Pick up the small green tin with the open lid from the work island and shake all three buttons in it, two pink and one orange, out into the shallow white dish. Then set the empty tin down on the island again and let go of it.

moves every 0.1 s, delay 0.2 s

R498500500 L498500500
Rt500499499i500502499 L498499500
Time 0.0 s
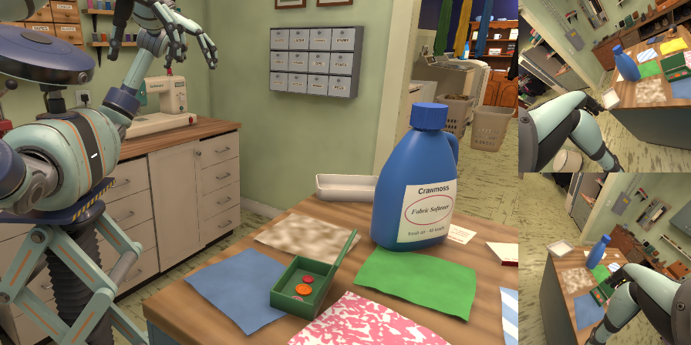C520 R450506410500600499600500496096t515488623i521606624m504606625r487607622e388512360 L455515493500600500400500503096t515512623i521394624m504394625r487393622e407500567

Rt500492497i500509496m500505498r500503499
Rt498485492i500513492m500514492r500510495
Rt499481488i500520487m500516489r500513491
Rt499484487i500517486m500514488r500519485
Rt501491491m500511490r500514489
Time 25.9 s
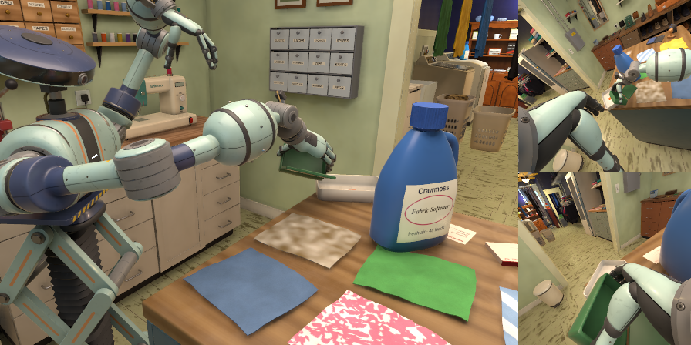C520 R530575478486573567599515504096t514479618i521615617m504613622r488613619e447552394 L455515493500600500400500503096t515512623i521394624m504394625r487393622e406500567

R482500461488484497500e497502492
R484501460488484496500e497501493
R485501459489484495500e497503492
R486504459489484494500e497506492
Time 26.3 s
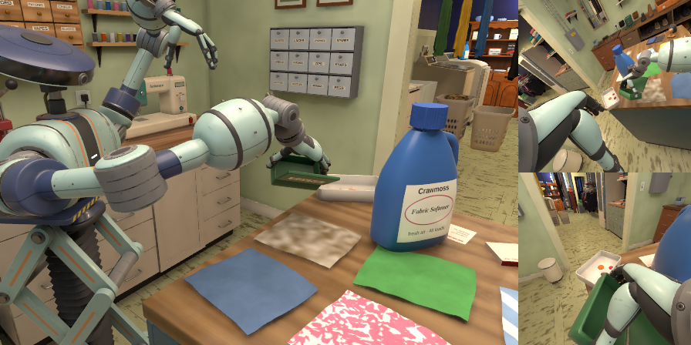C520 R522576458477586546596512526096t514479618i521615617m504613622r488613619e442551382 L455515493500600500400500503096t515512623i521394624m504394625r487393622e406500567

R487504458489485494500
R489505458490485493500
R490505458490484492500
R491506457490484492500
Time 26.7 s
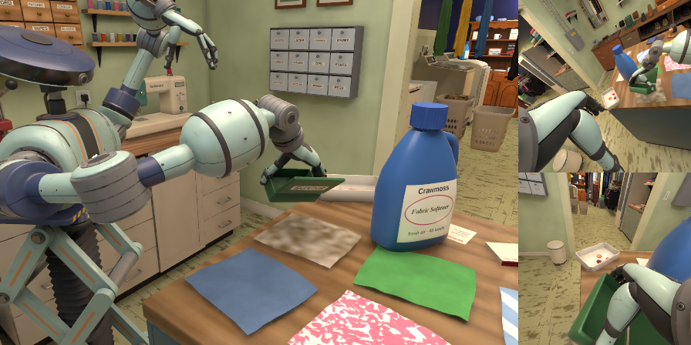C520 R518578442476593529590510543096t514479618i521615617m504613622r488613619e439552375 L455515493500600500400500503096t515512623i521394624m504394625r487393622e406500567

R492507457491485492500e497506493
R494508456492485491500e494507491
R495508456492484490500
R496509455492484490500
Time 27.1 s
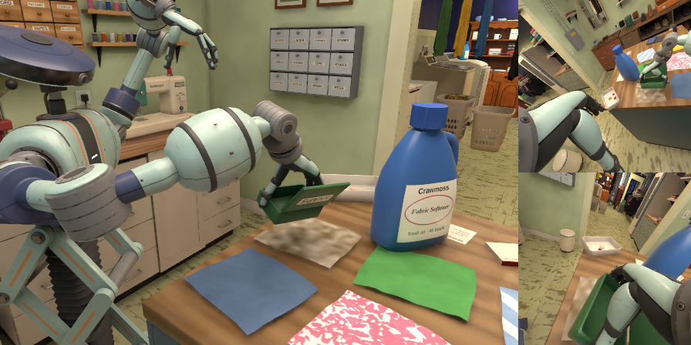C520 R516582421485598509578506563096t514479618i521615617m504613622r488613619e432555365 L455515493500600500400500503096t515512623i521394624m504394625r487393622e406500567

R497511454493485490500
R499513454494485490500
R501514454495485489500
R501516457495485489500e500511498
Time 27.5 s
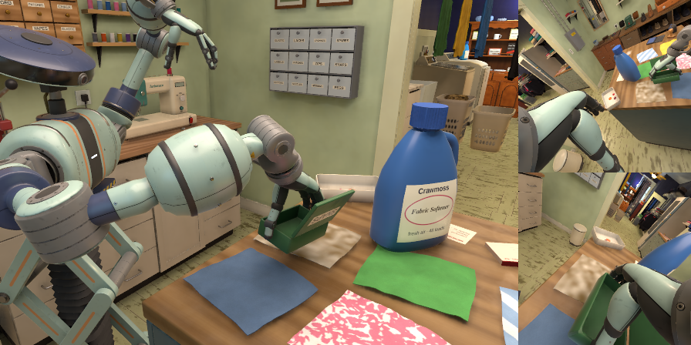C520 R516586403497600498564503576096t514479618i521615617m504613622r488613619e428559359 L455515493500600500400500503096t515512623i521394624m504394625r487393622e406500567

R501518462496487490500e502511500
R500520473497491493500e506513503
R499523485498495496500e508514505
R499520495e510509507
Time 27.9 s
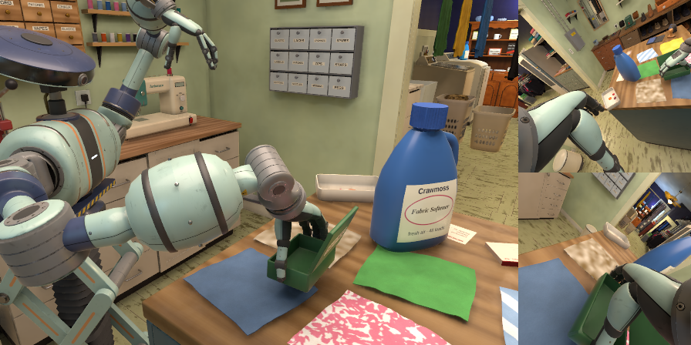C520 R518593386513599493548500588096t514479618i521615617m504613622r488613619e423563354 L455515493500600500400500503096t515512623i521394624m504394625r487393622e406500567

R498516500
R498509501
R497505500
R497502500
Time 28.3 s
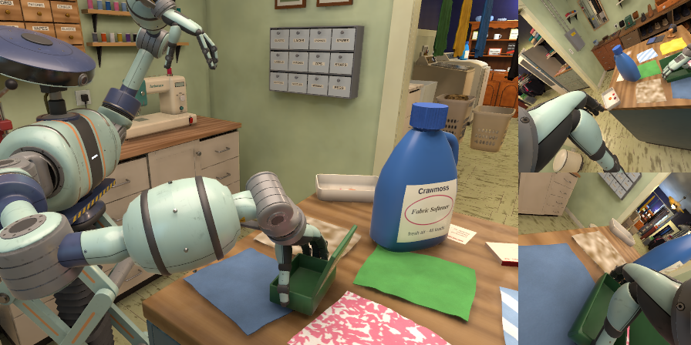C520 R518602383515599492546500589096t514479618i521615617m504613622r488613619e421568352 L455515493500600500400500503096t515512623i521394624m504394625r487393622e406500567

hold
hold
Rt499525507i501491504m501485503r500493502
Rt499507503i500497501m500495501r500498501
Rt500499500i500501500m500500499r500501500
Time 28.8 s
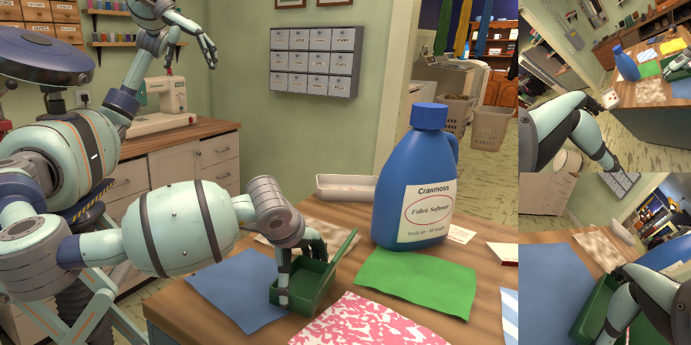C520 R518602383515599493546500589096t515479618i521615617m504613622r487613619e421568352 L455515493500600500400500503096t515512623i521394624m504394625r487393622e406500567

Rm500500499
Rt501499500i501500500m500500499r500500499
Rt502499499i500499500r500500499
Rt499498498i500501498m500502499r500502498
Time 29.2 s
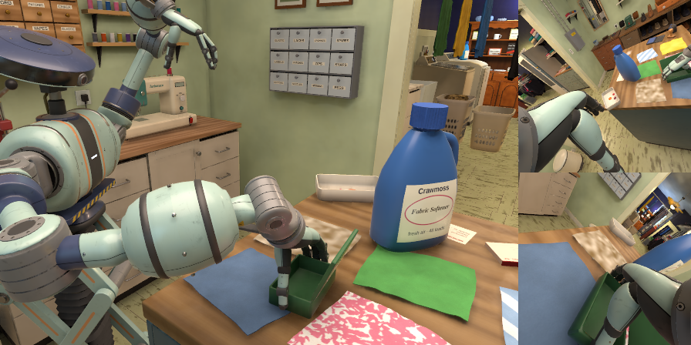C520 R518602383515599492546500589096t515477617i520618616m504615620r487615618e421568352 L455515493500600500400500503096t515512623i521394624m504394625r487393622e406500567

Rt503493494i500508493m500508494r501505496
R498500501500500500500t498491492i501511492m500512490r501510492
Rt496494493m500509493
Rt496498496m500503498r500506495
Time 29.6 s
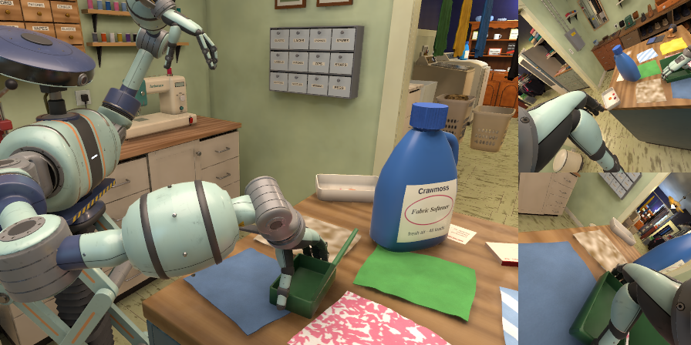C520 R518603383515599492546500589096t517470613i521623611m504621616r488619615e421568352 L455515493500600500400500503096t515512623i521394624m504394625r487393622e406500567

R498496501t498500498i500500501
R497490501t500500499i500499502
R495478502t501500500i500498502
R493467503t502501502i500497502
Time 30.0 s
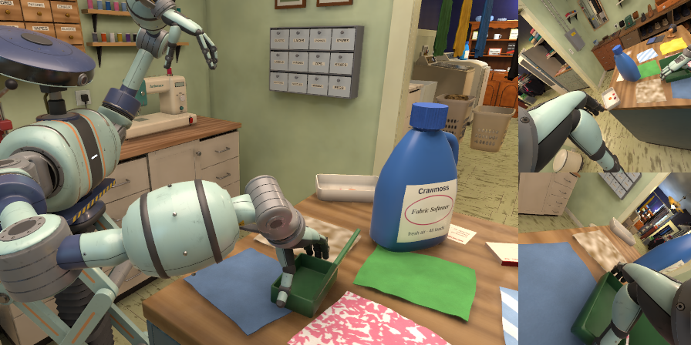C520 R518602383515599492546500589096t513466607i521629608m504626612r488627608e421568352 L455515493500600500400500503096t515512623i521394624m504394625r487393622e406500567

R492457504t502501503i500497502
R491452504i500498502e515479514
R491451505t501501502e514477515
R491454504
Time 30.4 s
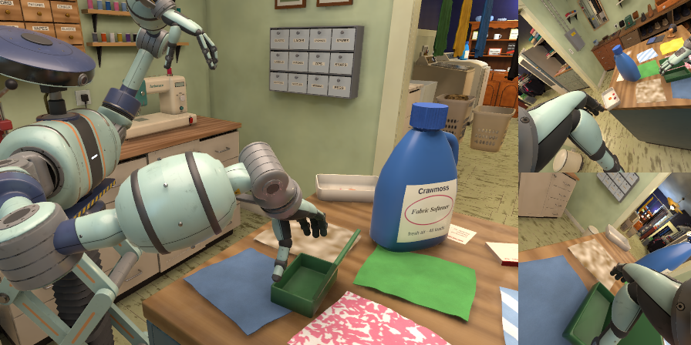C520 R516587384515599492546500589096t515467609i521626610m504626612r488627608e421564352 L455515493500600500400500503096t515512623i521394624m504394625r487393622e406500567

R493465503
R495478502
R497490501
hold
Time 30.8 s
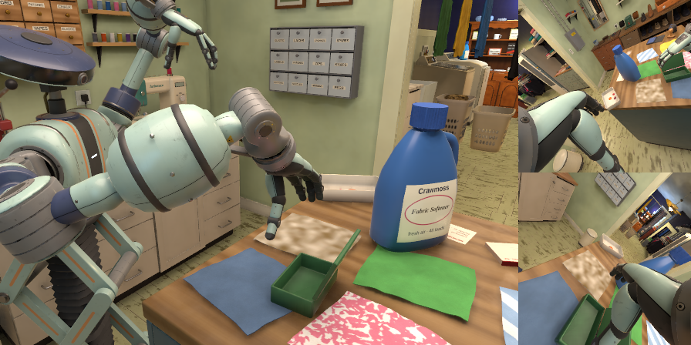C520 R513571386515599492546500589096t515468611i521625611m504626612r488627608e422555355 L455515493500600500400500503096t515512623i521394624m504394625r487393622e406500567

R498499500
hold
hold
hold
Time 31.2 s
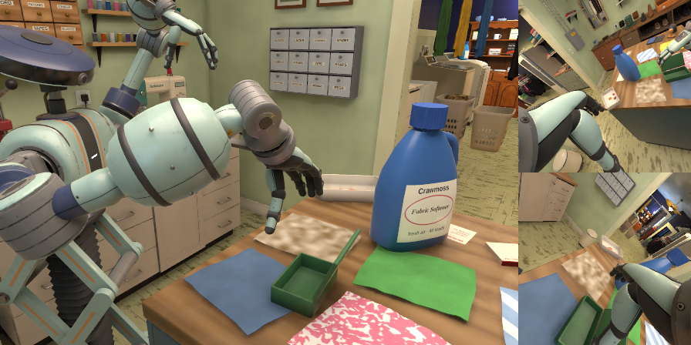C520 R513569386515599492546500589096t515468611i521625611m504626612r488627608e422554355 L455515493500600500400500503096t515512623i521394624m504394625r487393622e406500567

hold
hold
hold
hold
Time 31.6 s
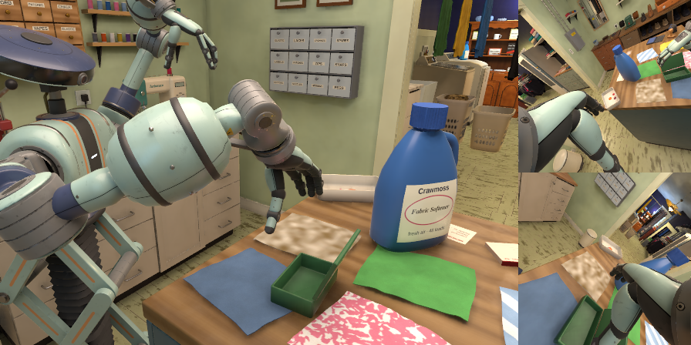C520 R513569386515599492546500589096t515468611i521625611m504626612r488627608e422554355 L455515493500600500400500503096t515512623i521394624m504394625r487393622e406500567

done
